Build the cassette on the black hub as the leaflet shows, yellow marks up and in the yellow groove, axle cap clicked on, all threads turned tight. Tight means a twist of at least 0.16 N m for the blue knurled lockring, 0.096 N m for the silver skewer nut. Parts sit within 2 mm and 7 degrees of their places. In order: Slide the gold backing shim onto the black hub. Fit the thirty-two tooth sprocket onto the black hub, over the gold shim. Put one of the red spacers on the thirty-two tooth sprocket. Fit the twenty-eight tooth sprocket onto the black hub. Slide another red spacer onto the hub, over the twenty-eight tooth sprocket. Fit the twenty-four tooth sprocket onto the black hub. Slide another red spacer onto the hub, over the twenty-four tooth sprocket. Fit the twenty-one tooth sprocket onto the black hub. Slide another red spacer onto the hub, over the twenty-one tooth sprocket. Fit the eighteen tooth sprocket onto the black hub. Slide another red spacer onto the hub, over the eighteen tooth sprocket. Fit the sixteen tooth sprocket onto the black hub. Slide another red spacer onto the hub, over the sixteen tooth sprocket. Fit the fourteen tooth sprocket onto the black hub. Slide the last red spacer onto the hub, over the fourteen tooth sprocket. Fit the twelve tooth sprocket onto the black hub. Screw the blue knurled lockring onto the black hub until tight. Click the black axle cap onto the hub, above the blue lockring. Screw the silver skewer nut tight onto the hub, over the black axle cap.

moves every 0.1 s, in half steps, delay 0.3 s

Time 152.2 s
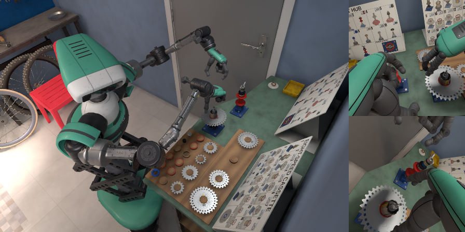C548 R527704447503600498567499574096t515488623i524606624m506607626r490541566l479539560e460684369 L533689480481591463412501547041t515492617i515414618m506456574r491460566l479461560e460693544

Ri498500500m499483499
Ri495500500m498454486
Ri493500499m499443462
Ri494500499m501459455
Rm501482468
hold
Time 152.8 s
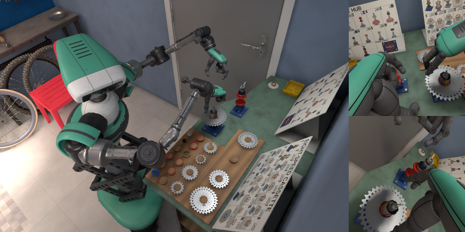C548 R527704447503600498567499574093t515488623i521606624m505585624r490541566l479539560e460684369 L533689480481591463412501547041t515492617i515414618m506456574r491460566l479461560e460693544

Ri499500500m500498493
Rm500500495
hold
hold
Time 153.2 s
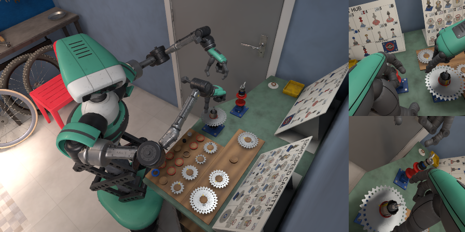C548 R527704447503600498567499574072t515487623i516606623m506543579r490541566l479539560e460684369 L533689480481591463412501547041t515492617i515414618m506456574r491460566l479461560e460693544

hold
R494494485502508500500t500510501i500489502 L496500477500502500500
R490488466506518501500t500515501i500483500e491496458 L492500450500504500500
R483490434508528499500t500515499i500483495 L489502423500506500500
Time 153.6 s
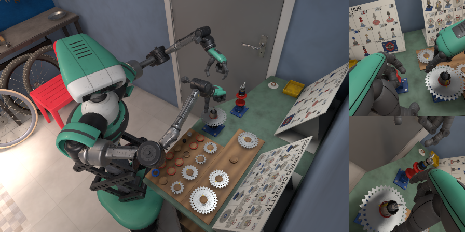C548 R527704447503600498567499574072t515488623i515606623m506543574r490541566l479539560e460684369 L533689480481591463412501547041t515492617i515414618m506456574r491460566l479461560e460693544

R474496411510532500500t500512493i500492496 L487506407500506500500
R469504395512534500500t500506494i500497495 L485512398
R469508393510532502500t500504500i500497501 L485516396500504500500
R473510406510532502500t500509501i501489497m501500497r500500498l500500498 L487520396500508498500
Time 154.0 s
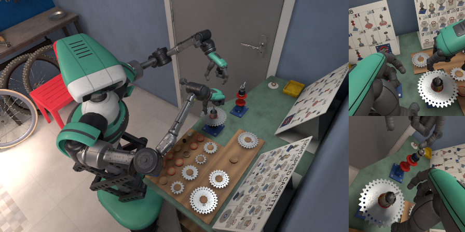C548 R524702438504600502577496564047t515503623i515587621m506543574r490541566l479539560e458684361 L532689469479591463413501550041t515492617i515414618m506456574r491460566l479461560e463694541

R477514421510534502500t502500498i500500498m501500500r500499500l501500500 L487524398500510498500e530508452
R477518419512538502500t499499496i500503498 L486530400500510500500e528508452
R474522411512538502500t499496497r500500501l500500501 L486532400500510500500
R472526404512538502500e430514432 L485536398500508500500
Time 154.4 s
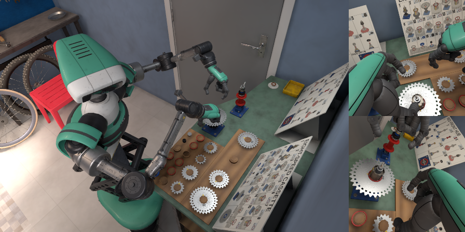C548 R518704418505599509590491543034t516512621i516579619m506544573r490541565l478539559e449690342 L529693447478591465416501554041t515492617i515414618m506456574r491460566l479461560e470696532

R470524402510536502500 L487534398498508498500
R470524402510538502500 L486536400498508500500
R470526404512538500500 L486538402500508500500
R472526402512538500500 L486536402500508500500
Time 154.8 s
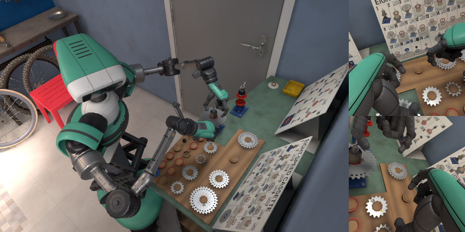C548 R513708400508598516598489516040t515509617i515585618m507543574r490540566l479539560e436694328 L526700426476591467420500559041t515492617i515414618m506456574r491460566l479461560e476698520

R472526402510536502500 L486536400498508498500
R472524402510536502500 L486536400498506498500
R472526404512538502500 L486536400500506500500
R470526404512538500500 L486536402500508500500e506500426
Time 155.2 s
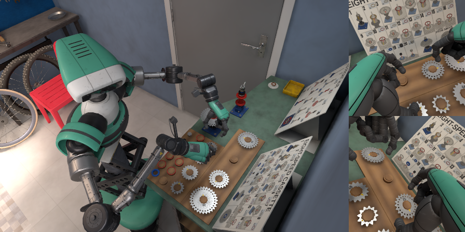C548 R507714380514597521599489488041t515509617i515585618m507543574r490540566l478539560e419696317 L523708406473591468424500565041t515492617i515414618m506456574r491460566l479461560e480701507

R469526406510538500500e418472480 L486536400498508498500e500498425
R472524410510538500500 L488538403498506498500
R477522421512536500500 L488538405498508498500
R478528436512534502500 L488548413500508500500
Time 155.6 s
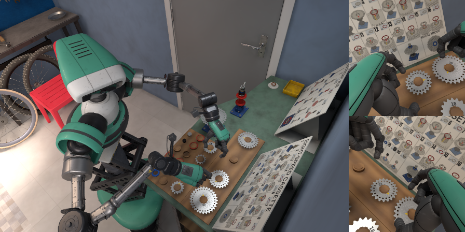C548 R501719360520595524592491462041t515509617i515585618m507543574r490540566l478539560e402694311 L520716385472591470427500569041t515492617i515414618m506456574r491460566l479461560e482702491

R482534448510534502500 L491554423500508500500
R487552457508532501500 L493564442500506500500e484508449
R490568466508528501500 L494570461498506498500e491504470
R491564478506522501500 L497562479498504498500e496500489
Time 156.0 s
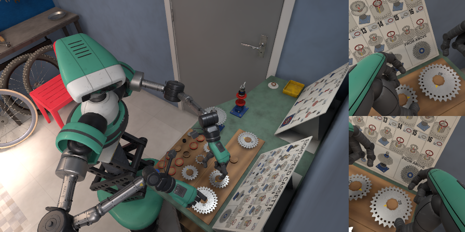C548 R496724346525593526581494441041t515509617i515585618m507543574r490540566l478539560e388689309 L517723368470591472431500573041t515492617i515414618m506456574r491460566l479461560e480702474

R495548491504516499500 L499546492e500500498
R498526500502510498500 L502524500e502500502
L502508502500500500500
hold
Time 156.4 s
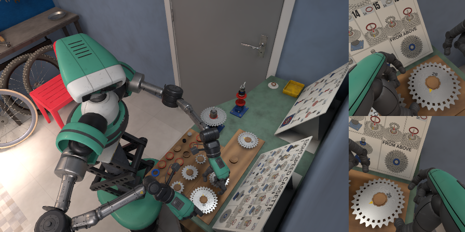C548 R494737338531592526566499425041t515509617i515585618m507543574r490540566l478539560e385689309 L516738359470592473435501576041t515492617i515414618m506456574r491460566l479461560e477703466

hold
hold
hold
R502512500 L504514501e500498500
R504526501498500500500 L506528499e500498498
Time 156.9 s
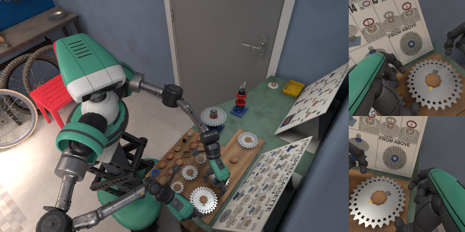C548 R494739339532591526564499423041t515509617i515585618m507543574r490540566l478539560e386690309 L516740359470591473435501576041t515492617i515414618m506456574r491460566l479461560e477703466

R502530498 L505530497498502500500e501498496
R502524498 L503524496e500500498
R502516502 L498516498e500498500
R503512507498500498500 L496512497e498498500
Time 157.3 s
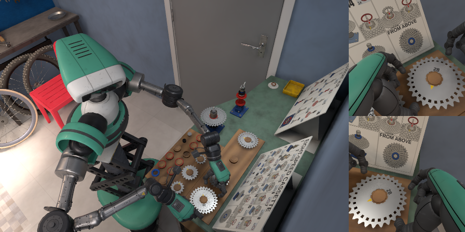C548 R495742339532591525564499423041t515509617i515585618m507543574r490540566l478539560e386691309 L517743359470591473435501576041t515492617i515414618m506456574r491460566l479461560e477702466

R505504507 L494504497e500494500
R505502505 L493502495e500492500
R504500503
Lt501500500
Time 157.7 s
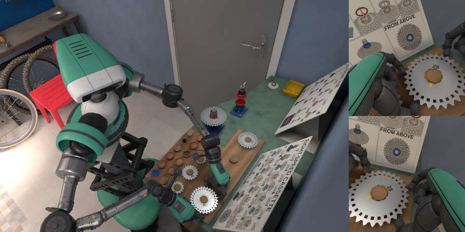C548 R495746339533591524564497423041t515509617i515585618m507543574r490540566l478539560e387692309 L517746358470591473436501577041t515492617i515414618m506456574r491460566l479461560e477702465

R502500500 Li500501500
hold
Rt501499500
hold
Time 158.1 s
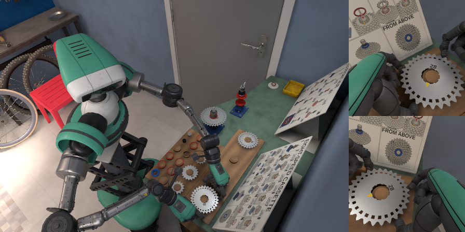C548 R496746339533591524564497423041t515509617i515585618m507543574r490540566l478539560e388693309 L516746357469591473436501577041t514492617i515414618m506456574r491460566l479461560e477701465

R498500500500502500500 L494500499500498498500
R494500501498502500500 L492500499500496500500e505492507
Lt501500500
Rt499501500 L502500502
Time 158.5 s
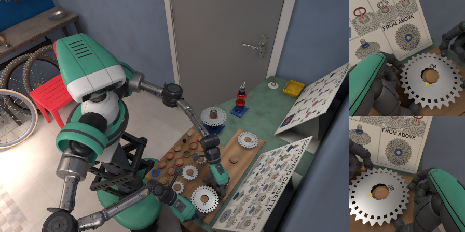C548 R496746339533591524564497423042t515508617i515585618m507543574r490540566l478539560e388693309 L516746357470591473436501577041t515492617i515415618m506456574r491460566l479461560e477701465

L504500503
R498500498 L505498505
R497500495 L507498505
R493500493 L507498507
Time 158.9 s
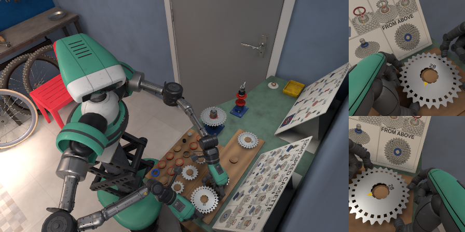C548 R495746339533591523563497423041t516508617i515585618m507543574r490540566l478539560e388693309 L516747358470591473434501576041t516491617i515415618m506456574r491460566l479461560e478700466

Lt499500500
hold
Rt498500500 L500500500
Rt498499500
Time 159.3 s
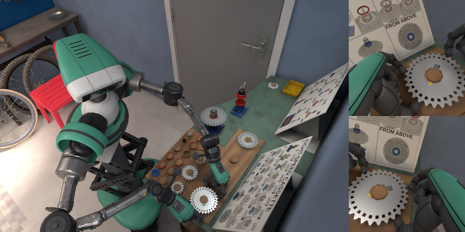C548 R495746339533591523563497422041t516509617i515585618m507543574r490540566l478539560e387692309 L517746359470591472434501575041t516491617i515415618m506456574r491460566l479461560e478700467

R500500502500502500500
R500500502500506498500 L505500497500506498500
R499500504498510498500 L507500493500512498500e494494477
R501500506498508500500 L508502491498512500500e492492474
R505502507500506500500 L505502493498510500500e493494481
R507502507t501498501 L499502494
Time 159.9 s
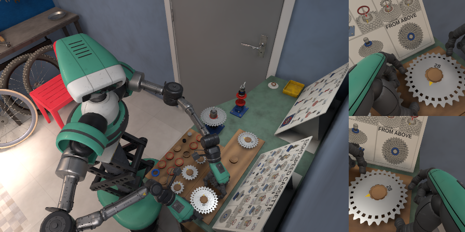C548 R495746339534591523562496421040t514509617i515585618m507543574r490540566l478539560e387692309 L517746359470591473435501576041t515491617i515415618m506456574r491460566l479461560e478700466

R507502507 L495502495
Rt502498501 L495502495
Rt502498501
Rt503498501
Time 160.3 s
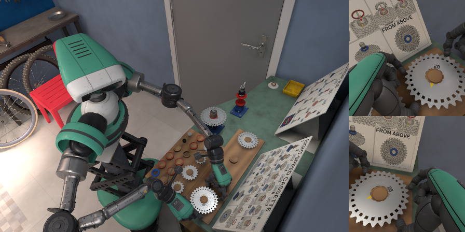C548 R495746340535591521558496419040t513509617i515585618m507543574r490540566l478539560e389694309 L518746357468591475441502581041t515492617i515415618m506456574r491460566l479461560e477699462

hold
Rt504499500
R506502503502504502500 L499502496
R508502503504508503500 L497502495500498500500
R508500503t503499500 Lt501500500i500500499
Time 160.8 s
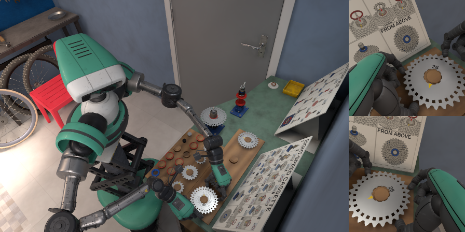C548 R495745340535591521558496419041t513508617i515585618m507543574r490540566l478539560e390694309 L517746357468591475441502581041t514492617i515415618m506456574r491460566l479461560e477699462

Rt499500500
Rt498501500
hold
Li500500501
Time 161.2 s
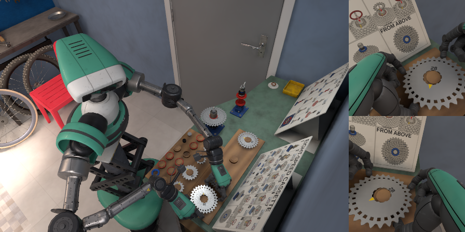C548 R497746341535591521555498417042t517507617i515585618m507543574r490540566l478539560e392695310 L517746357468591475441502580041t515492617i515415618m506456574r491460566l479461560e477698462

hold
hold
hold
R496500499500494500500 L494502499502502502500
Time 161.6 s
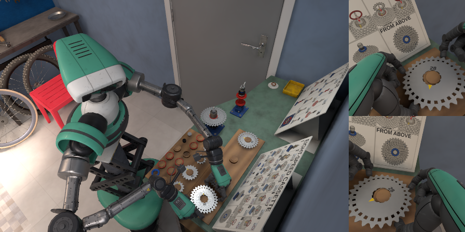C548 R497746341535591521555498417041t515508617i515585618m507543574r490540566l478539560e392695310 L517746356468591475441502580041t515491617i515415618m506456574r491460566l479461560e477698462

R494500501500490500500 L490500498504504503500
R496498501502492498500 L490500496502502502500
R501498504 L494500497499500504500
R506498503504500499500 L496498497499500506500
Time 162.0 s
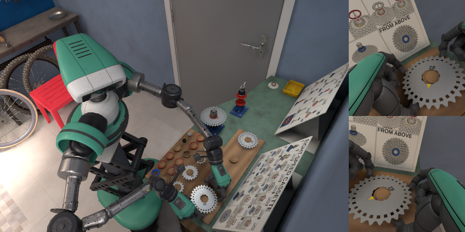C548 R496746340534591522557498418041t515508617i515585618m507543574r490540566l478539560e391695310 L516747356467591476441500581040t515491617i515415618m506456574r491460566l479461560e476698461

R506496503506500499500 L494496497499500506500
R506494503506500499500 L495494495501500504500
R503492505504500501500 L495492495504500503500
hold
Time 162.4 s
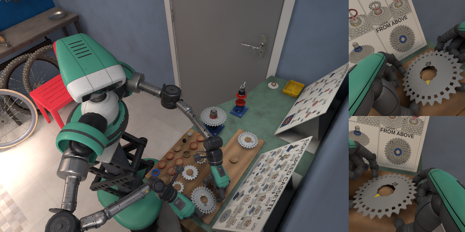C548 R497745341535590525559500419041t515508617i515585618m507543574r490540566l478539560e390694309 L515746356464590476442498581041t515491617i515414618m506456574r491460566l479461560e476699460

hold
R502498500 L500500502
hold
hold
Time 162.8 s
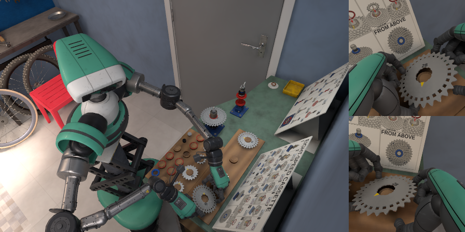C548 R497744342534590527559502419041t515508617i515585618m507543574r490540566l478539560e390694309 L514745355463590477442496581041t515491617i515415618m506456574r491460566l479461560e475698458

R498502500498502500500 L505502505498500498500
R496504499494502501500 L509504508497500493500
R496506501492502501500 L511504510497500491500
R498506502494502501500 L509504508497500493500
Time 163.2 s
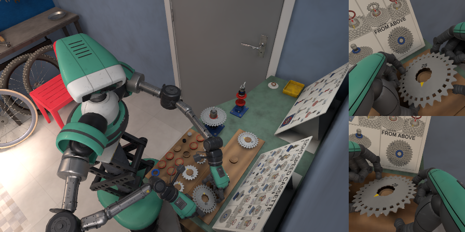C548 R497744342534590527559502419041t515508617i515585618m507543574r490540566l478539560e391694309 L514745355463590477442496581041t515491617i515415618m506456574r491460566l479461560e475698459

L507502505499500496500
R498502500 L504502503
R496500497 Lt499500500
R494500497
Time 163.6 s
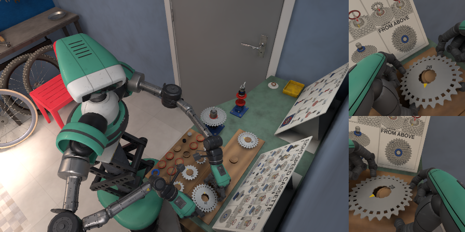C548 R497745342534591522558498418041t515508617i515585618m507543574r490540566l478539560e391695310 L517747357467591476442501581041t515491617i515415618m506456574r491460566l479461560e477699462

R494500497
R494500497
R495500495
R494500497
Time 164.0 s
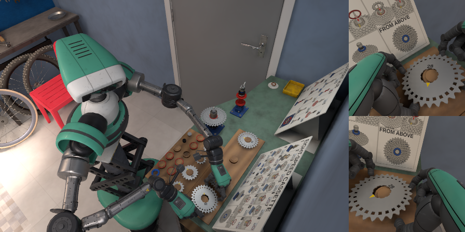C548 R496746341534591522558498418041t515508617i515585618m507543574r490540566l478539560e391695310 L517747357468591476442501581041t516491617i515415618m506456574r491460566l479461560e477699462

R494498497
R494498497 L502500502t499501500
R493500495 L504500503
R493500495 L507500505
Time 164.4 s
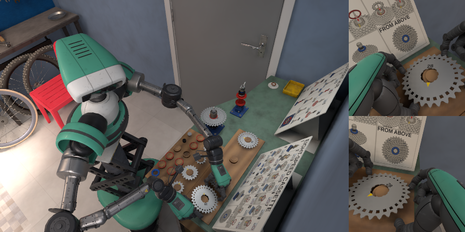C548 R495746341534591522558498418041t515508617i515585618m507543574r490540566l478539560e390694309 L517747357468591476442501581041t515491617i515415618m506456574r491460566l479461560e477699462

hold
hold
hold
R500490500 L504498503t498500500
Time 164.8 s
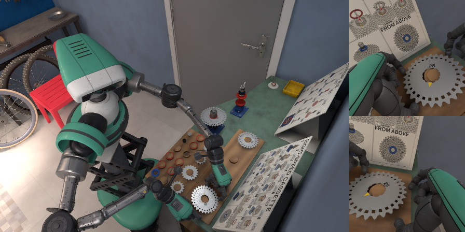C548 R494746340534591522558498418041t515508617i515585618m507543574r490540566l478539560e388693309 L518747357468591476442501581041t515492617i515415618m506456574r491460566l479461560e477699462

R498480500 L507496505
R500476500 L505484505
R500476500 L502472502t501500500
R500476500 L500466500
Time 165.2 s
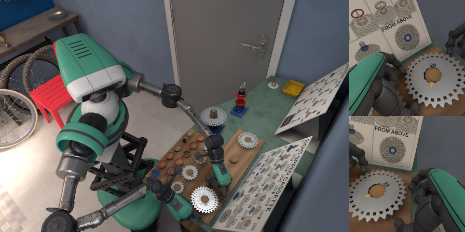C548 R494745340534591522558498418041t515508617i515585618m507543574r490540566l478539560e388693309 L518747358468591476442501581041t515492617i515415618m506456574r491460566l479461560e477699462

R498478500 L500470500
R500486500 L500480500
hold
hold
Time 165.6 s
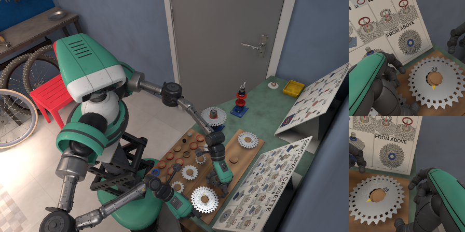C548 R494740339534591522558498418041t515508617i515585618m507543574r490540566l478539560e387691309 L519742358468591476442501581041t515492617i515415618m506456574r491460566l479461560e477697463

hold
L497474504500498500500
L499448508500496500500e511468520
L502420525498494500500
L505412543500492500500
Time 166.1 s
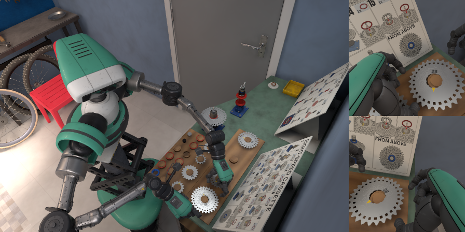C548 R494739339534591522558498418041t515508617i515585618m507543574r490540566l478539560e387691309 L519740358468591476442501581041t515492617i515415618m506456574r491460566l479461560e478696463

L508418570500488500500
L509432589500486502500
L511448603500488502500e513476606
L512458608500490502500e505478604
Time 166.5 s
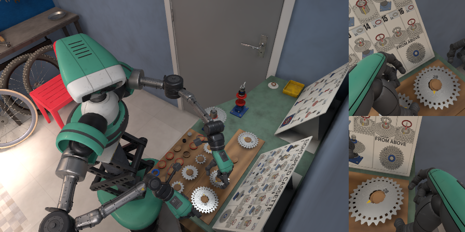C548 R494739339534591522558498418041t515508617i515585618m507543574r490540566l478539560e387691309 L519726363469591474438502579041t515492617i515415618m506456574r491460566l479461560e481689470

L512462610502490502500
L512462610502490502500
L514462610500490500500
L514464610500492500500
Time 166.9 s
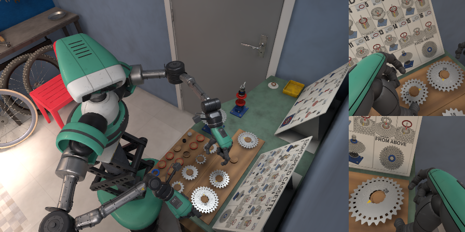C548 R494739339534591522558498418041t515508617i515585618m507543574r490540566l478539560e387691309 L521715380471591471432502573041t515492617i515415618m506456574r491460566l479461560e484683491

L512462610502492502500e474488581
L512462610502490502500e471486576
L514462610502490502500e468488572
L514464610500490502500e464494569
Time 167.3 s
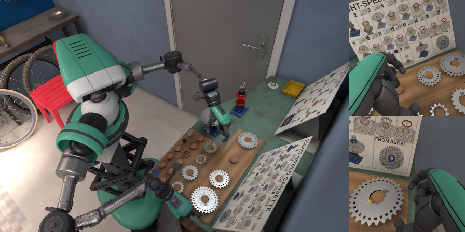C548 R494739339534591522558498418041t515508617i515585618m507543574r490540566l478539560e387691309 L525706405474591468426502567041t515492617i515415618m506456574r491460566l479461560e481682511

L514462610500490500500
L514464610502490500500
L512468610502488502500
L512472611500488502500
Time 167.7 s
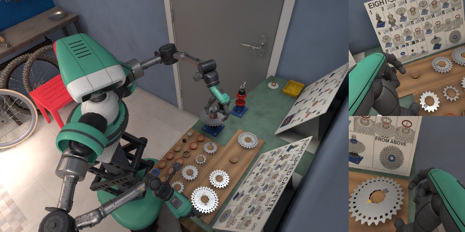C548 R494739339534591522558498418041t515508617i515585618m507543574r490540566l478539560e387691309 L527699427475591466421501561041t515492617i515415618m506456574r491460566l479461560e474679526

L514476612500490500500
L514482612502492500500e461496540
L514486610502492502500e459496538
L511490601500492502500
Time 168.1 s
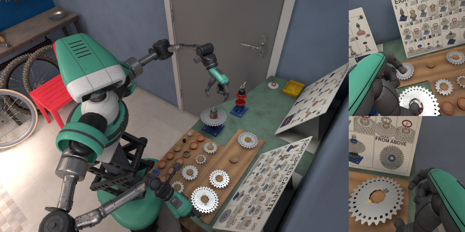C548 R494739339534591522558498418041t515508617i515585618m507543574r490540566l478539560e387691309 L530692450478591464416501554041t515492617i515415618m506456574r491460566l479461560e466679538

L509496579500494500500
L507498554502496500500
L504500527
hold
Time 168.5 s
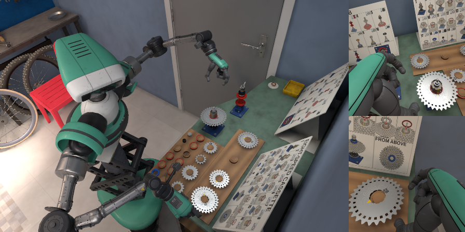C548 R494739340534591522558498418041t515508617i515585618m507543574r490540566l478539560e387691309 L533689472480590462413501549041t515492617i515415618m506456574r491460566l479461560e457679546

L500500502500500500500
L500498500
hold
hold
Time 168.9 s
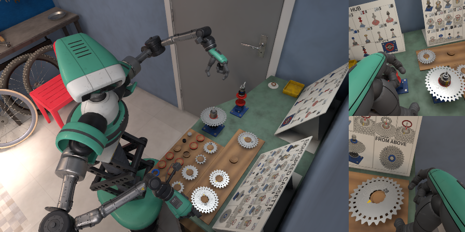C548 R494739339534591522558498418041t515508617i515585618m507543574r490540566l478539560e387691309 L534689479481591463412501547041t515492617i515415618m506456574r491460566l479461560e455680548

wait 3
R500490500t500497505i500502507
R500482500t499490507i500510507 L500498500
R500484500t497485506i500516505
Rt499484502i500515500
Rt502491499i500509498
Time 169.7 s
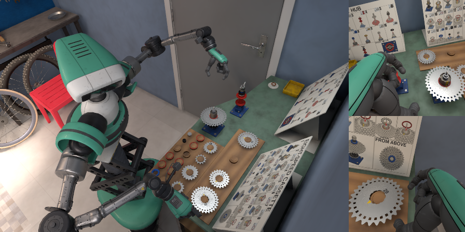C548 R494738339534591522558498418042t515508618i515586620m507543574r490540566l478539560e387691309 L534689479481591463412501547041t515492617i515415618m506456574r491460566l479461560e455680548

Rt502495499
hold
hold
hold
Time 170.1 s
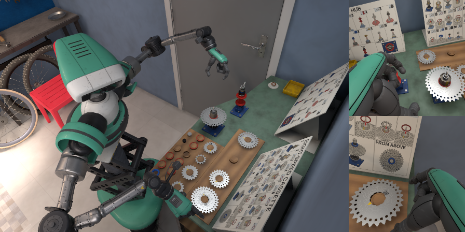C548 R494736339534591522558498418069t515490624i515604624m507543574r490540566l478539560e387690309 L534688479481591463412501547041t515492617i515415618m506456574r491460566l479461560e455680548

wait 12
R500494500496494501500t500508501i500491502
R502488500494484501500t500509501
R508486503491476503500t500506501i500492502
R511486506489470504500t500512502i500486502m500500498r500500498l500500498
R515490509489466504500t500501500i500499500m499500500r499500500l501500500
